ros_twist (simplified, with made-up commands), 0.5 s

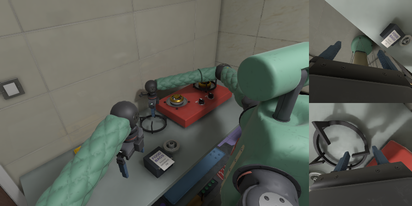R 704 -473 67, 0 0 -100, 31 -95 0, 68. L 487 145 319, 0 0 -100, 0 -100 0, 110. Base. Camera 193 521 863, 38 -75 -54, -91 -40 -7

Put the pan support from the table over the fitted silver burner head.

right_twist: {linear: {x: -0.001, y: 0.000, z: -0.010}, angular: {x: -0.02, y: 0.00, z: 0.00}}
right_gripper: {position: 0.028}
left_twist: {linear: {x: -0.001, y: 0.000, z: 0.000}, angular: {x: 0.00, y: 0.00, z: 0.00}}
left_gripper: {position: 0.110}
cmd_vel: {linear: {x: 0.000, y: 0.000}, angular: {z: 0.000}}
